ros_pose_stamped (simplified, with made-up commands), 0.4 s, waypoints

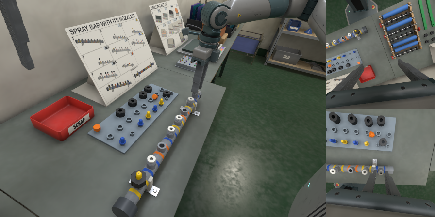R 503 -349 101, 0 0 -100, 12 -99 0, 30. L 594 220 319, 0 0 -100, 0 100 0, 128. Base. Camera 243 244 470, 45 -65 -61, -77 -63 10
right_pose: {position: {x: 0.5034, y: -0.3488, z: 0.1009}, orientation: {x: -0.998, y: -0.059, z: 0.000, w: 0.002}}
right_gripper: {position: 0.0296}
left_pose: {position: {x: 0.5938, y: 0.2202, z: 0.3194}, orientation: {x: 0.000, y: -1.000, z: 0.000, w: 0.001}}
left_gripper: {position: 0.1280}
base: {forward: 0.0000, left: 0.0000, turn_left: 0.000}

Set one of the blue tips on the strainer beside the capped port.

right_pose: {position: {x: 0.5112, y: -0.3003, z: 0.1504}, orientation: {x: -0.998, y: -0.063, z: 0.001, w: -0.001}}
right_gripper: {position: 0.0257}
left_pose: {position: {x: 0.5939, y: 0.2203, z: 0.3194}, orientation: {x: 0.000, y: -1.000, z: 0.000, w: 0.001}}
base: {forward: 0.0002, left: -0.0003, turn_left: 0.000}
